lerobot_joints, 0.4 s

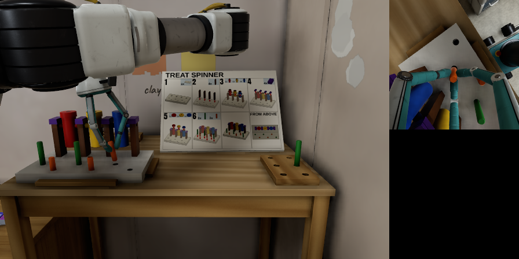R joints 105 45 -92 131 -84 100 145, 341 -155 76, 1 -19 -98, -50 85 -17, 9, tips 0 -13 198, 9 5 198, -9 5 198. Torso joints 280. Camera -298 -439 287, 97 9 -24, 9 -100 -1
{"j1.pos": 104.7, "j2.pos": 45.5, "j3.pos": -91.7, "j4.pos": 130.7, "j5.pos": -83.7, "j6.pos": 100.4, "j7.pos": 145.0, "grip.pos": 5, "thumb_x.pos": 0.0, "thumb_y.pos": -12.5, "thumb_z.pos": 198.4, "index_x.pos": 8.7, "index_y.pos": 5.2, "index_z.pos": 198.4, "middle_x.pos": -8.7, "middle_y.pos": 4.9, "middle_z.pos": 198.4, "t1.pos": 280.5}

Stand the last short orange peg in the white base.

{"j1.pos": 103.8, "j2.pos": 44.2, "j3.pos": -92.7, "j4.pos": 130.4, "j5.pos": -84.8, "j6.pos": 100.7, "j7.pos": 145.9, "grip.pos": 0, "thumb_x.pos": 0.0, "thumb_y.pos": -4.5, "thumb_z.pos": 196.2, "index_x.pos": -3.0, "index_y.pos": -0.7, "index_z.pos": 193.6, "middle_x.pos": 3.3, "middle_y.pos": -2.2, "middle_z.pos": 193.3, "t1.pos": 280.5}
